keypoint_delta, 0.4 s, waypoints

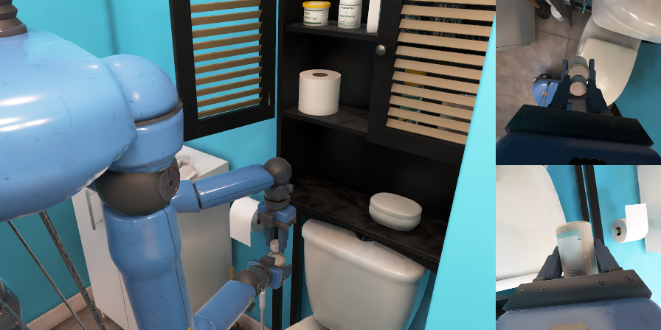R 74 841 1021, 40 42 81, -90 1 44, 57. L 68 748 1011, 1 100 0, 80 0 -61, 32. Camera 1576, -1 45 89, 100 2 0

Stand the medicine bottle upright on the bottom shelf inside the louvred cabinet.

R500499500488501507505500497 L500499500496501503504501497
